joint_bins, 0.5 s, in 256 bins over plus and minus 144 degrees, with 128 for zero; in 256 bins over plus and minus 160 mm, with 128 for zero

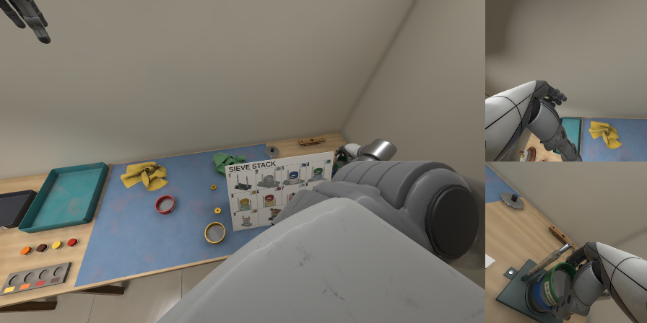R joints -52 50 18 102 28 -33 38, 159 -764 105, -9 -12 -99, 80 -59 0, 75, tips 11 4 134, 25 95 135, 7 96 135, -11 91 131. L joints 106 29 -61 83 71 -97 73, 692 -61 670, 0 0 -100, -100 0 0, 104, tips 9 10 133, 25 -112 135, 6 -113 135, -11 -113 131. Torso joints 891. Base. Head -43 52. Camera 109 -56 783, 45 -43 -79, -69 -73 0

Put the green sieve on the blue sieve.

129 127 127 127 127 129 128 148 128 128 128 128 128 128 128 128 128 128 128 128 128 128 128 128 128 128 128 255 128 128 128 128 128 128 128 128 128 128 128 128 128 128 128 128 128 128
